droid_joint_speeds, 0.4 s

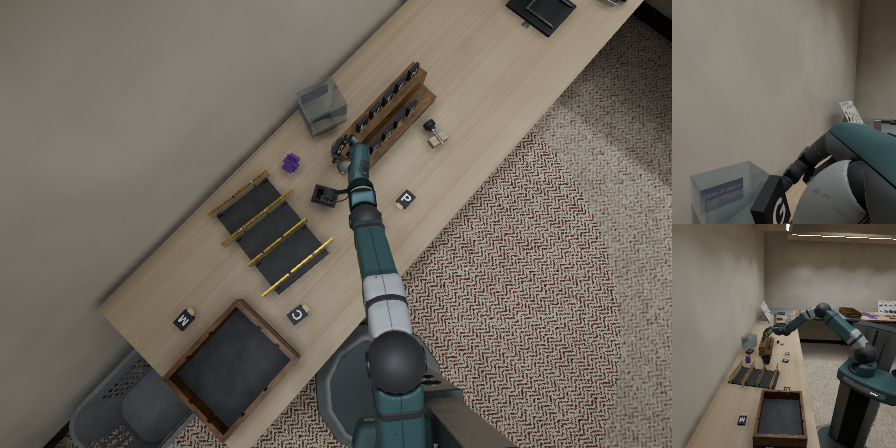R joints 88 51 82 -25 46, 116 -786 238, 45 -61 -65, -56 -76 33, 22, tips 15 22 124, 16 72 126, 6 45 63. Torso joints 672. Base. Camera 157 -394 1221, -1 -19 -98, -100 8 0

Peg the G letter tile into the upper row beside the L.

[0.12, 0.47, -0.71, 0.51, 0.59, 0.93, 0.002, 0.000, 0.000, 0.000, 0.000, 0.000, 0.000, 0.000, 0.000, 0.000, 0.000, 0.000, 0.000]
